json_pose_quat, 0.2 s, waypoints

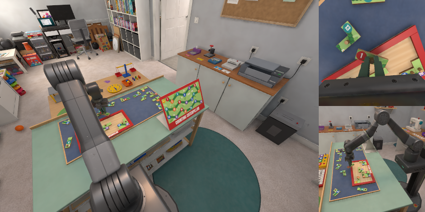R 689 -111 843, 0 0 -100, -49 -87 0, 11. Base. Head -38 44. Camera -102 -51 1538, 57 -44 -69, -61 -79 0
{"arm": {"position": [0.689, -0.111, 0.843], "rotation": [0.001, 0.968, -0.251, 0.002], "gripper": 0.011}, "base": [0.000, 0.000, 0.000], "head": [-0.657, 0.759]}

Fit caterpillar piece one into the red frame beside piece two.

{"arm": {"position": [0.677, -0.046, 0.841], "rotation": [0.001, 0.999, -0.040, 0.001], "gripper": 0.000}, "head": [-0.654, 0.760]}
